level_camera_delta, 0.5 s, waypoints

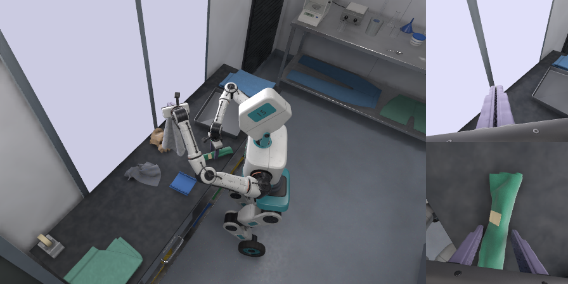R 95 1615 1193, 0 100 0, -40 0 92, 60. L -168 1133 1152, -29 53 80, 94 -1 35, 3. Base. Camera 1639, 4 78 62, 100 -6 0

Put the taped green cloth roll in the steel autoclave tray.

R500512500500500500500 L500500500500500500497 B500500500
